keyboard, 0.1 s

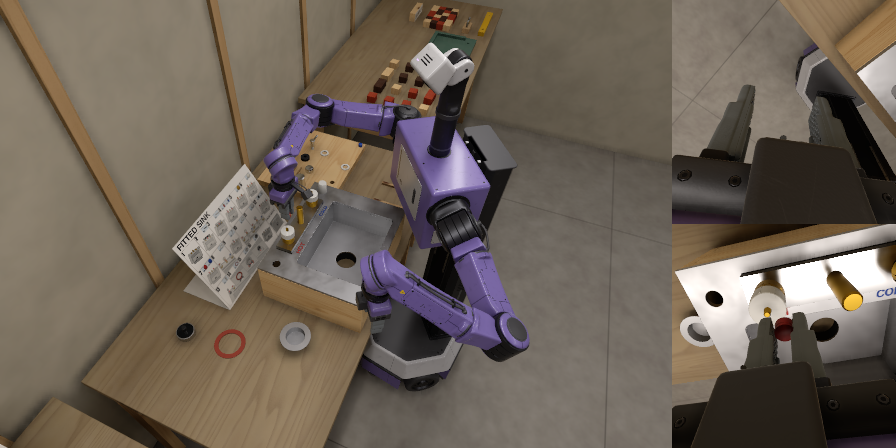R -152 1019 927, 0 100 1, 41 -1 91, 17. L 94 996 547, 0 100 0, -20 0 98, 51. Base. Camera 1323, 0 76 65, 100 0 0

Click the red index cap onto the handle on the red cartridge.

R> f5 s2 x16
